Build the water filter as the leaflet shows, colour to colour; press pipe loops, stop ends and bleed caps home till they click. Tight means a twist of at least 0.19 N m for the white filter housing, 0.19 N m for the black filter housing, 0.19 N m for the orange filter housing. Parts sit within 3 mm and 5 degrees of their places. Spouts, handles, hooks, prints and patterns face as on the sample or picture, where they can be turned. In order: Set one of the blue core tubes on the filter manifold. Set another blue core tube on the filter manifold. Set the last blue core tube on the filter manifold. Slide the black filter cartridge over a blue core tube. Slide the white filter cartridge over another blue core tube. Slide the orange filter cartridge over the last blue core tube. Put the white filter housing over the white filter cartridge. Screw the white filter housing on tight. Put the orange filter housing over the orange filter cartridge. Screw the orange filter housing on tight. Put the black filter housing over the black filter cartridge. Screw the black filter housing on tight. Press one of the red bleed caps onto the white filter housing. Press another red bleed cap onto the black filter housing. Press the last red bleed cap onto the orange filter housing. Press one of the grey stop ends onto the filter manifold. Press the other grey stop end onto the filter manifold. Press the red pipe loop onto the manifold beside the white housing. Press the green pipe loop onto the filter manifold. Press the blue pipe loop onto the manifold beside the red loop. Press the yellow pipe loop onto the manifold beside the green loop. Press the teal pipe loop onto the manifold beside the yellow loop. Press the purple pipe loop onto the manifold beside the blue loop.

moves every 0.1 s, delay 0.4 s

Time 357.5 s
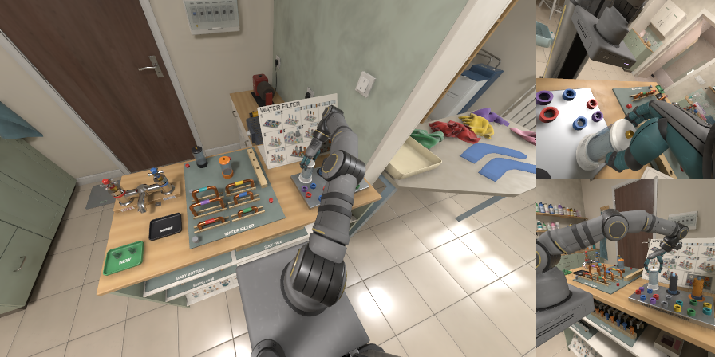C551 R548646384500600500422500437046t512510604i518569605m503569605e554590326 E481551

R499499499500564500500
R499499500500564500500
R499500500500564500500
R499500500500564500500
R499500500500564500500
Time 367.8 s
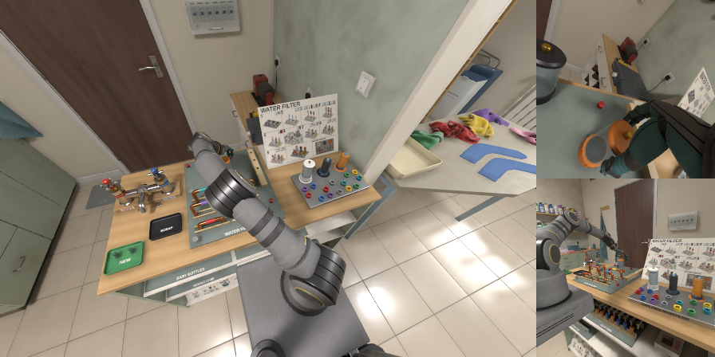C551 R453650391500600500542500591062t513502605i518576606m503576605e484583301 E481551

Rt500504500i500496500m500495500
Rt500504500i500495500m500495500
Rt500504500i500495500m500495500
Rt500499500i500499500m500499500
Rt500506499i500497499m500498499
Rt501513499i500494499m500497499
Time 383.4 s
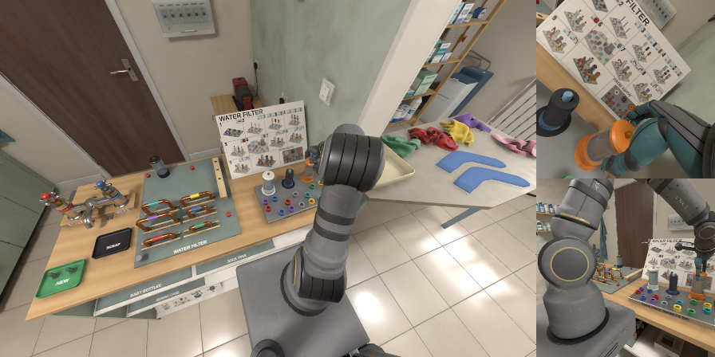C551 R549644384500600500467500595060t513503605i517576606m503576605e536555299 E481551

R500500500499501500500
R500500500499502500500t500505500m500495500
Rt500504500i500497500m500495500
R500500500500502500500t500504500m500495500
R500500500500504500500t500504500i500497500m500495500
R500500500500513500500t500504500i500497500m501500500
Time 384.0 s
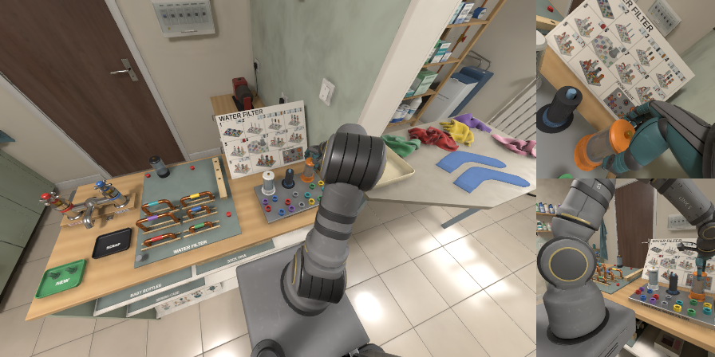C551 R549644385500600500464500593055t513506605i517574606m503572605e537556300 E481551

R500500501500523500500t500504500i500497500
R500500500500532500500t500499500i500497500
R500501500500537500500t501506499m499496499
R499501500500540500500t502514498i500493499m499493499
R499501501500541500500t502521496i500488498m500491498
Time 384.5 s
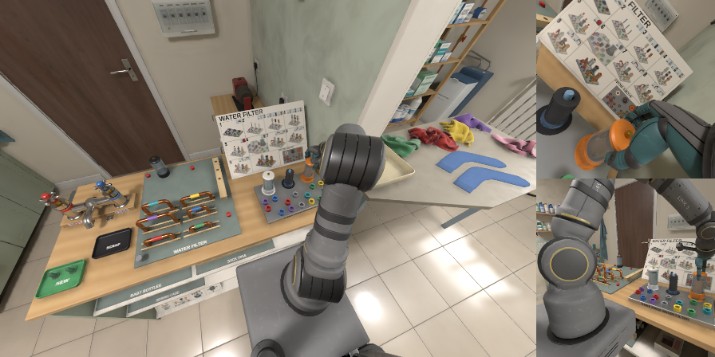C551 R549645384500600500474500597046t513511605i517570606m504569606e535555298 E481551

R499500502500541500500t501519497e443513507
R500500502500543500500t502520496i499486498m500490498
R500500502500551499500
R500499502500559499500t503521496m500491499
R500498502500564499500i500488499
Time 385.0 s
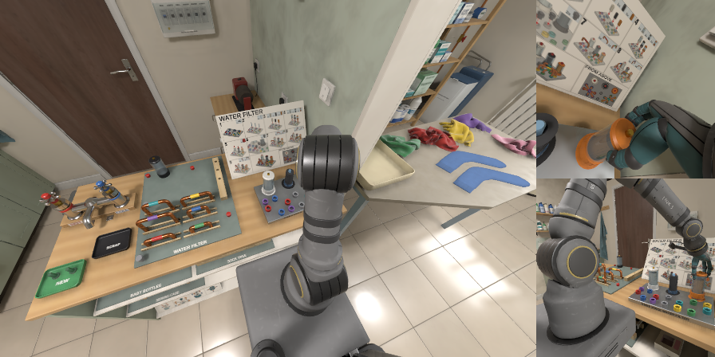C551 R549645384499600499527501596043t512513604i518569605m503568605e524555297 E481551

R500499502500565499500
R500499502500565499500
R501499502500565499500
R501499502500565500500
R502500501499563500500
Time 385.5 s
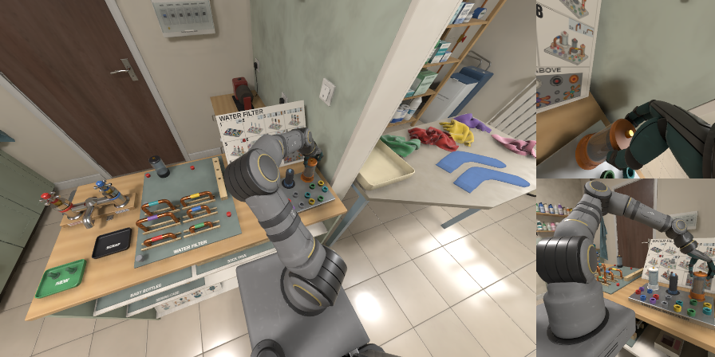C551 R549645385499600500593501537042t511513604i518568605m503567606e491579307 E481551

R502500501499556501500
R502499500499548501500t506520496i499487498
R501499500500538501500
R501499500500529501500
R501499500500518502500
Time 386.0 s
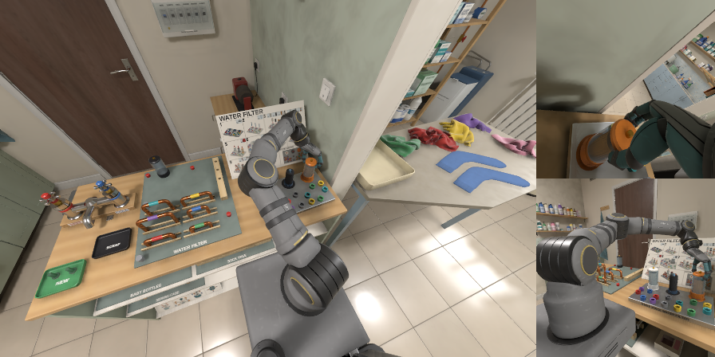C551 R549645385501600501580500441042t510514604i518568606m503568606e503596326 E481551

hold
hold
hold
R500500500500500500500
hold
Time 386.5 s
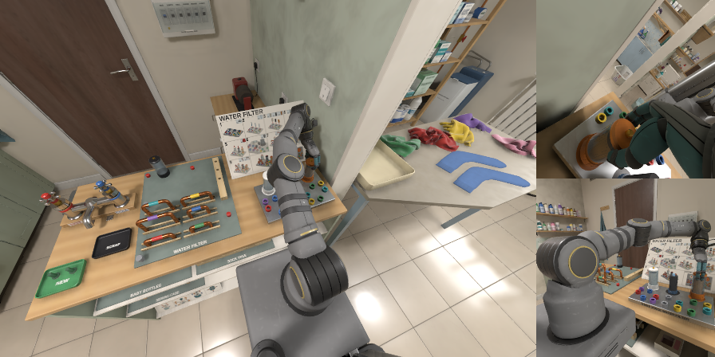C551 R549645385501600501543500410042t511514604i518569606m503568606e517600332 E481551

hold
hold
R502499501t503516497i499489498m501492498
R502499501499499502500t501506499i500496499m500497499
R502499500499498502500t500499500i500501500m500501500
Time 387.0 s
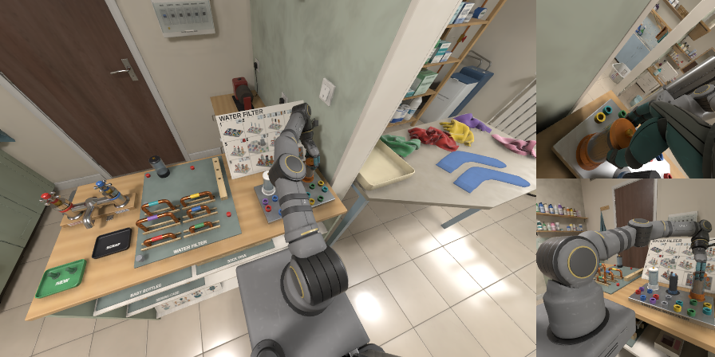C551 R549645385502600501542500409042t512514604i518569606m503568606e516600332 E481551

R502499500500496502500m500501500
R501499500500487501500t500498500i500501500m500501500
R501499500500476501500t500498500i500502500m500502500
R500500500500462500500t501494500i500505500m500505500
R500500500500451500500t501491500i500508500m501508499
R499500499500443500500t501493500i500505500m501505500
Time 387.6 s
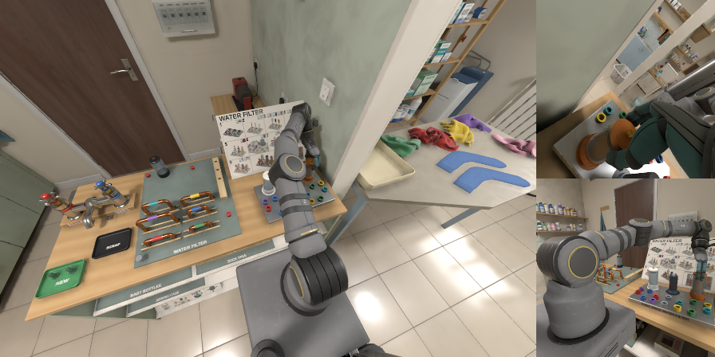C551 R550645385501600501545500411046t512512605i518571605m503570606e516600331 E481551

R499500499499438500500i500501500m501501500e456471459
R499500499499436499500i500498500m500499500
R500500499500435499500
R500500498500436500500
R500500498500436500500
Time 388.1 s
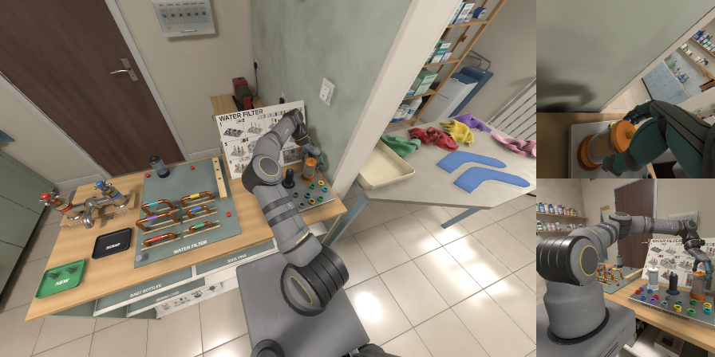C551 R550645385499600501592501460061t513504605i518578605m503577605e499592322 E481551

R501501499500438500500
R501502499500440500500
R501500500501446500500
R500497501502452500500e572474486
R501495501501457500500
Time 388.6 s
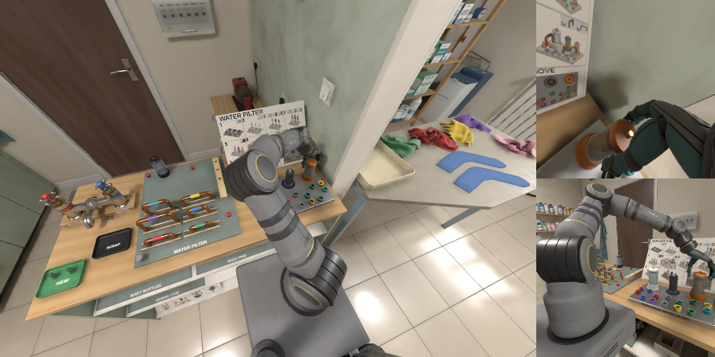C551 R549645385499600499582501558060t513503605i518576605m503576605e495572304 E481551

R501497501500458500500
R502497501500458501500e539501501
R501497502501462502500
R500499502501467502500
R500499502501478501500
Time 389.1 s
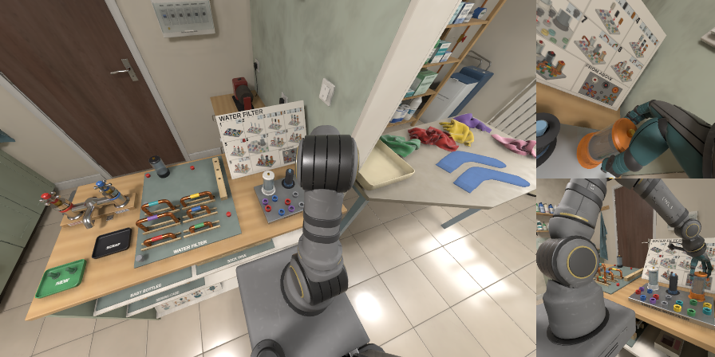C551 R549645384501600499515501599060t513503605i518576605m503576605e526554297 E481551

R501500501
R500500501500497501500
hold
R500500500
Rt500501500m500499500
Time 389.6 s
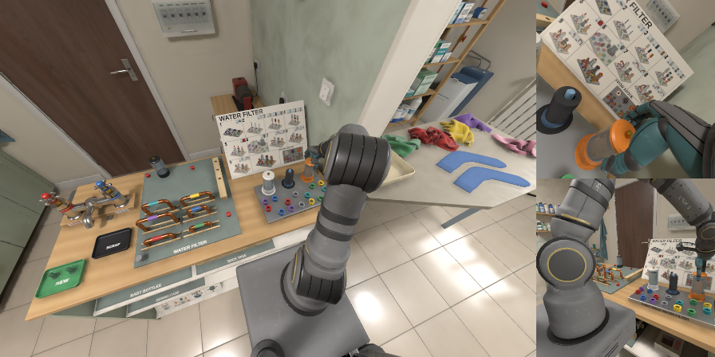C551 R549645385500600500465500594060t513503605i518576605m503576605e538555299 E481551

Rt500505500i500496500m500495500
R500500500500501500500
R500500501500502500500t500505500i500496500m500495500
R500500501500502500500t500504500i500496500m500495500
R500500500500502500500t500504500i500496500m500495500
R500500500500502500500t500504500i500496500m500495500
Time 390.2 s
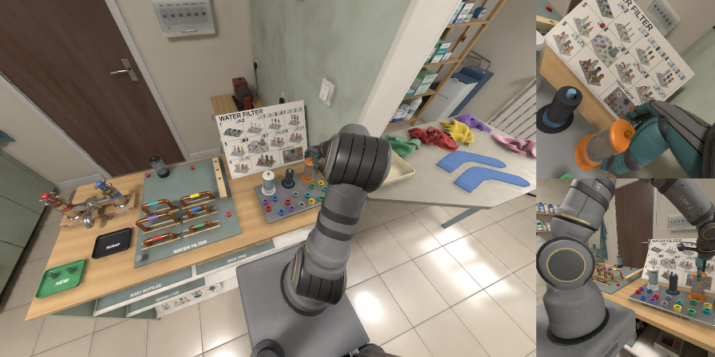C551 R549645384500600500464500593058t513504605i518575605m503575605e539556299 E481551

R500500500500510500500t500504500i500495500m500499500
R500500501500520500500t500504500i500497500m500498500
R500500500500529500500t501512499i500493499m500495499
R500501500499534500500t502520497i500489498m500493498
R500501500499537500500t502521496i499488498m500492498
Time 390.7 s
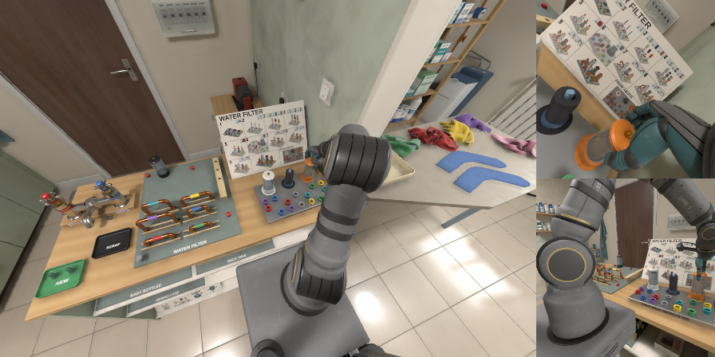C551 R549645385500600500468500595046t513510605i518569606m503568606e538555298 E481551

R499501501500539500500t502521496i499486498m500490498
R499501501500540500500
R500501501500541500500e438517510
R501501501499547499500
R501500501500555499500
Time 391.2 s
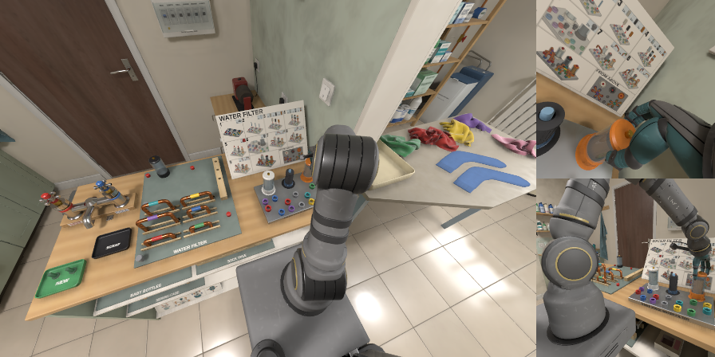C551 R549645385499600499516501599043t513512604i518568605m503568605e527554297 E481551

R500499502500562499500e433559524
R500500502500565499500
R500500502500565499500
R501500501500565500500
R501500501500565500500
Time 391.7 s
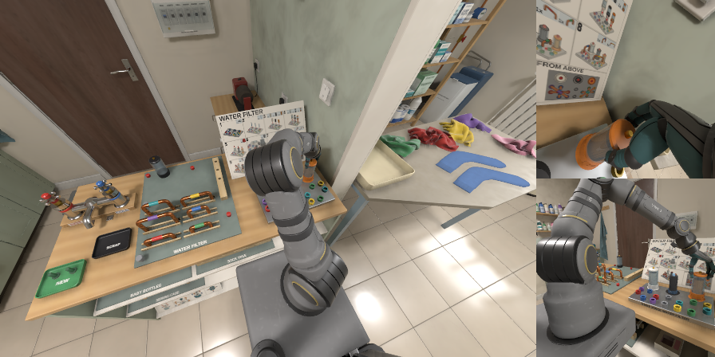C551 R549645385499600499572501570042t514512605i518567605m503567605e503564301 E481551

R501500501500565501500
R501500501499560501500
R501500500499552501500
R501500500499542501500
R501500500500533501500
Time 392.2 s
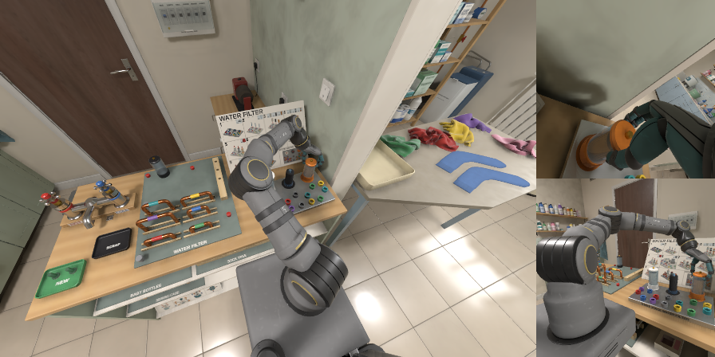C551 R549645385500600501597500475042t512512605i518567605m503567606e494588317 E481551

R501500500500522502500
R500500500500512502500t504521496
hold
hold
Rt503520496m501491498
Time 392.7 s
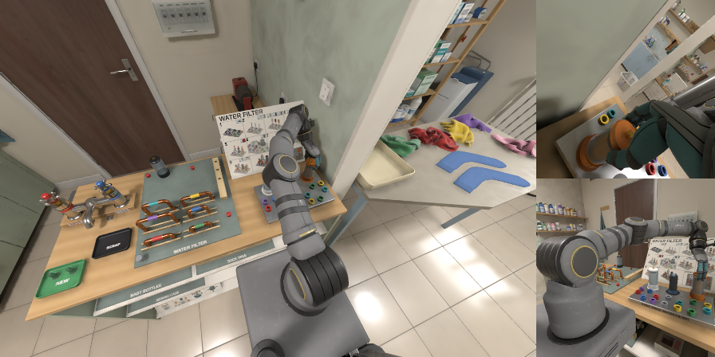C551 R550645385502600500551499414042t512512605i518567605m503568606e513599330 E481551

R501500501500499501500t501510499i499494499m500496499
Rt499500500i500501500m499500500
R501500501500498501500t500499500m500501500
R501500500500496502500t500498500i500501500m500501500
R500500500500487501500t500498500i500501500m501502500
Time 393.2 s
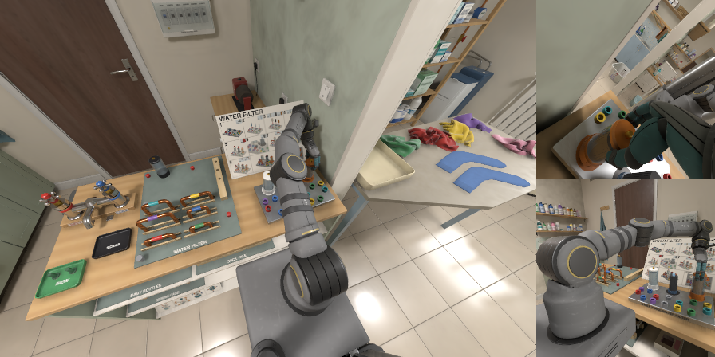C551 R549645385501600500542500409043t513512605i518568605m503567606e517600332 E481551

R500500500500476501500t500497500i500503500m500503500
R499500500500462500500t500491500i500507500m501507500e456487481
R499499500500452500500t500493500
R499499500500443500500i500503500m501503500
R500499499500438500500
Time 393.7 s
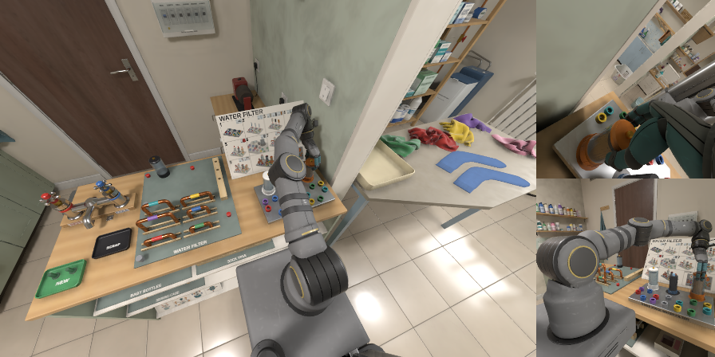C551 R550645385500600500548500412047t512510605i518570605m503570606e515599331 E481551

R500500498500436499500e467464456
R500500498500435499500
R500500499500435499500
R500500499500436500500
R500501499500438500500
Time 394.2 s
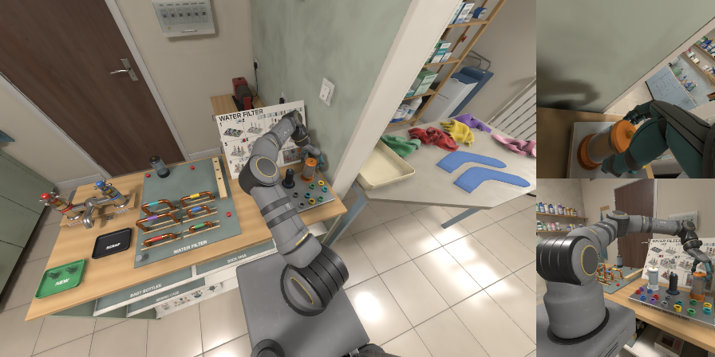C551 R549645385499600500595501469061t512503605i518576605m504576606e496589318 E481551

R500501499500441501500
R501500500501447500500
R501497501502453500500e572474486
R501496501502458500500
R501496501501459500500e548495495
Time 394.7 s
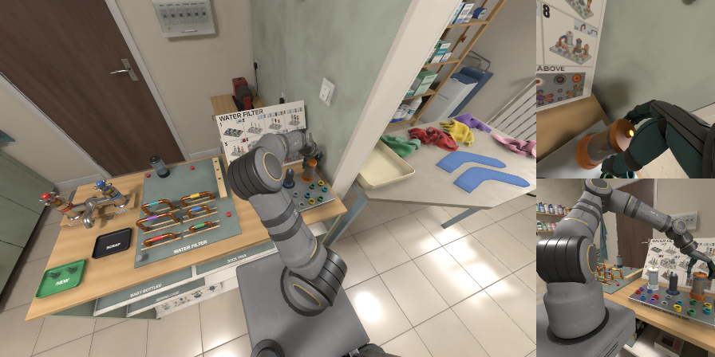C551 R549646385500600499569501572061t512503605i518576605m504576606e507561300 E481551

R502497501500459501500
R501498502500462501500
R501499502501468502500
R501499502501478501500
R501500501500488501500
